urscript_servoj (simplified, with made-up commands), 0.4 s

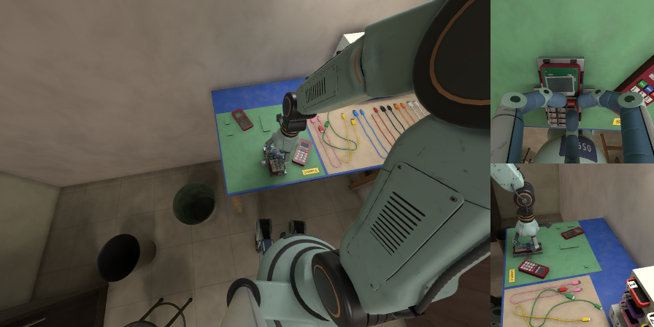R joints -13 14 124 1 35 118, 338 93 38, -7 4 -100, -28 -96 -1, 18, tips 0 -17 133, 15 8 132, -15 8 133. Torso joints 217. Base. Camera 35 213 619, 41 2 -91, 5 -100 0
servoj([-0.2192, 0.2519, 2.1723, 0.0203, 0.6069, 2.0590])
rq_move(223)
set_thumb([0.000, -0.017, 0.133])
set_index([0.015, 0.008, 0.132])
set_middle([-0.015, 0.008, 0.133])
set_torso([0.217])
set_base([0.000, 0.000, 0.0000])

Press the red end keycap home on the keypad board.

servoj([-0.2581, 0.2594, 2.1937, -0.0834, 0.5177, 2.1853])
set_middle([-0.015, 0.009, 0.133])
